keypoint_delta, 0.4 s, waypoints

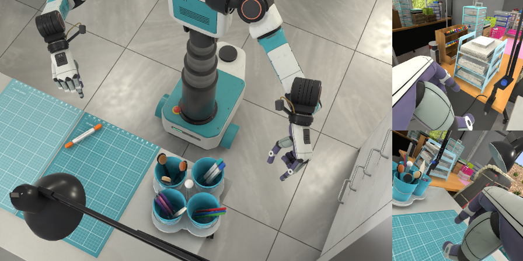R -333 1361 802, 25 92 -31, 19 -36 -91, 17, tips 15 23 122, 15 73 123, 6 36 87, -9 32 78, -19 32 71. L 256 1235 488, -54 76 -36, -49 6 87, 24, tips 15 -18 122, 16 -77 123, 7 -36 86, -9 -31 78, -19 -32 71. Camera 1603, 2 90 44, 100 -3 0

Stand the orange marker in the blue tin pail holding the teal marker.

R537544489437506504451512506t500500500i500501500m500500501r500500500l501500500 L563466528500497496495497503t500500500i500500500m500500500r500500499l500500500
